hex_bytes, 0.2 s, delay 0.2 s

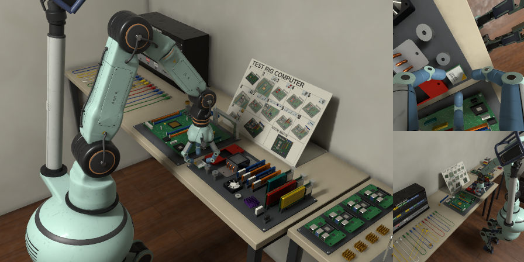R 14 856 1200, -3 100 -2, -91 -2 41, 51, tips 0 -34 135, 29 17 135, -29 17 135. Base. Camera 891, 0 52 85, 100 0 0

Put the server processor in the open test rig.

800800800800800800A29800800800800800800800800800800800800
